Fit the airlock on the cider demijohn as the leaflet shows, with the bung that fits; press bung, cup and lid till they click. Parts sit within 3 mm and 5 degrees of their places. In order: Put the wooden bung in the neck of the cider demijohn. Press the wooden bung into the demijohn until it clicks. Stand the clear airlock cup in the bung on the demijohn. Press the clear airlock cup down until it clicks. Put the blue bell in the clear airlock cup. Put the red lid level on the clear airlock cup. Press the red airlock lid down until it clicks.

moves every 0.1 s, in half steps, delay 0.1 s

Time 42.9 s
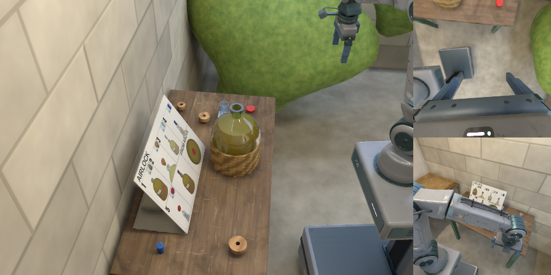C544 R616720585500600500496500600110e643634505

hold
B505500500
B517500500
B533500500
B547500500
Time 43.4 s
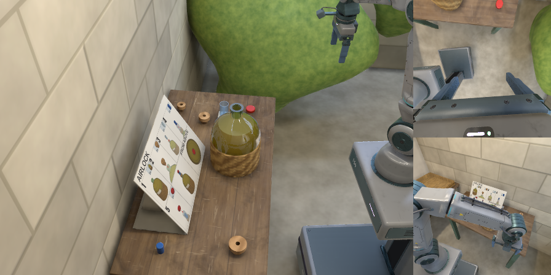C544 R613719585500600500496500600110e640634505

B555500500
B556500501
B552500501
B541500501
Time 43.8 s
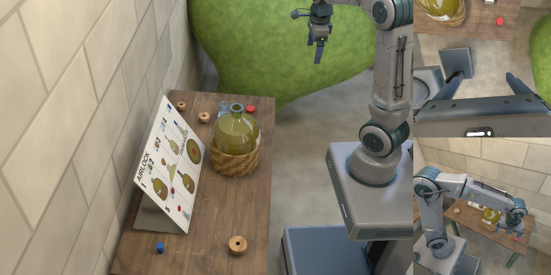C544 R590720585500600500496500600110e619634505

B526500500
hold
hold
hold
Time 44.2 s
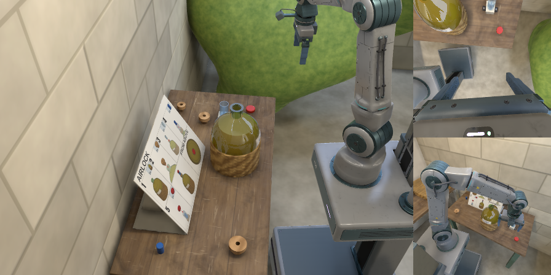C544 R580720584501600500496500600110e607634504

hold
hold
hold
R472522503500500500497
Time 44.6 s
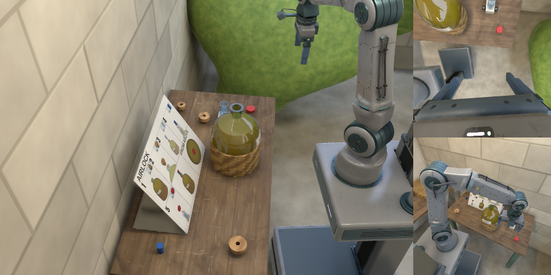C544 R581720584500600500496500600110e608634504

R440544509
R415560512500500500493
R410564511500500500492
R410566511
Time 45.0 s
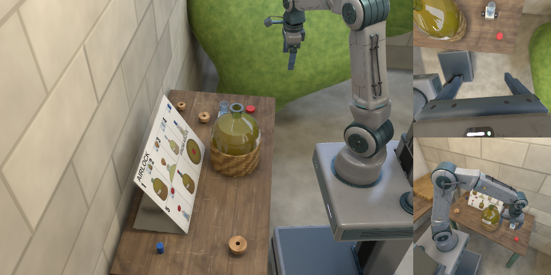C544 R568729586500600500496500600099e601636509

R409566513500500500496
R409566513
R407566511502500501497
R407566511
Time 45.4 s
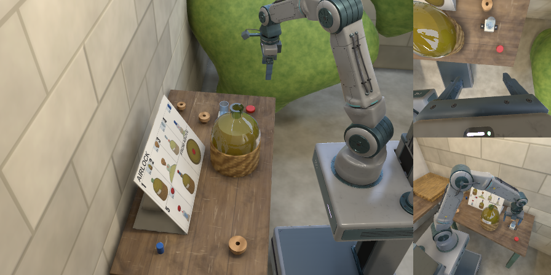C544 R549743588500600499497501600092e588643518

R409566513502500501496
R409566513
R409568513500500500496
R407568511
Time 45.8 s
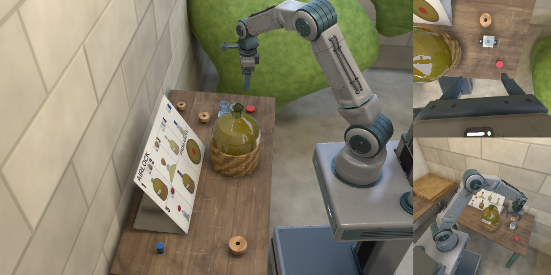C544 R530757591500600500497500600084e574653526

R409566513502500501496
R409566513
R408566514502500501496
R406568513
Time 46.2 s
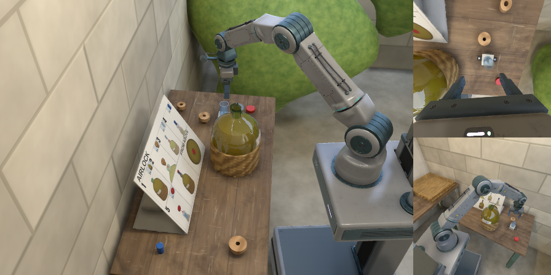C544 R509773594500600500497500600076e558672534

R407568511500500500497
R414572509
R426580511
R453584509
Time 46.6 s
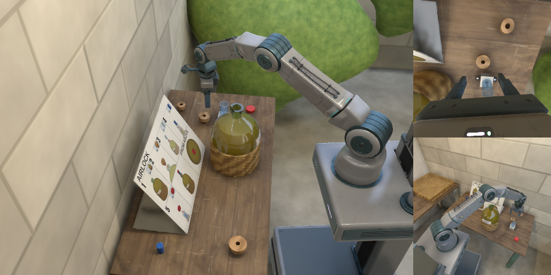C544 R493786596501600499497501600073e550687537

R479578504
R496548502
R499518502
hold
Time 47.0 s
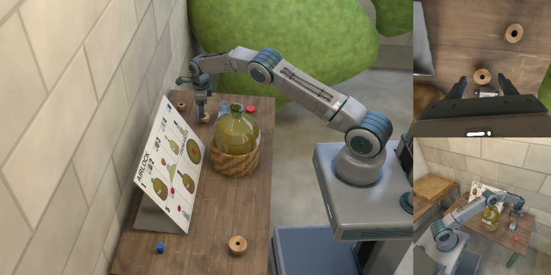C544 R489799596500600500497500600073e545702540

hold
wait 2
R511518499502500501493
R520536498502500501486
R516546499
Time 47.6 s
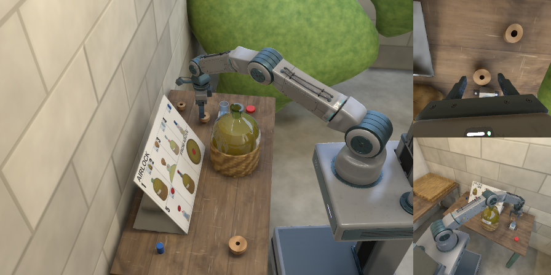C544 R489800596500600500497500600066e545702540

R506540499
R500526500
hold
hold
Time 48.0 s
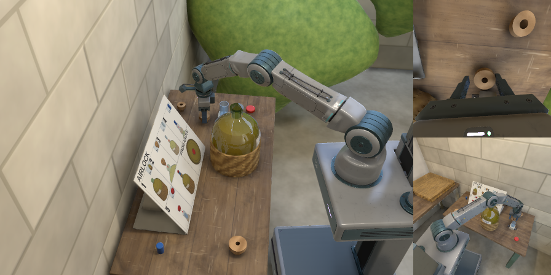C544 R491808596500600500497500600059e545705541

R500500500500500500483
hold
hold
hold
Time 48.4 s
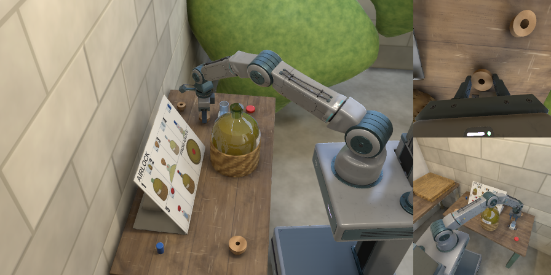C544 R491808596500600500497500600048e545705541

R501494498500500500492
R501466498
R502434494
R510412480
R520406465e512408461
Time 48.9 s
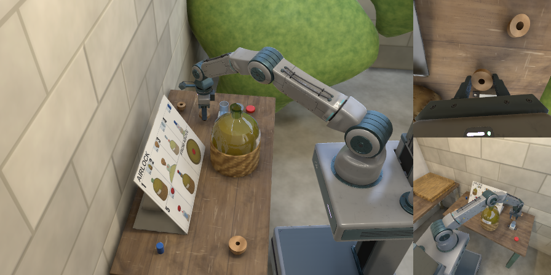C544 R491802596500600501497499600048e546700540

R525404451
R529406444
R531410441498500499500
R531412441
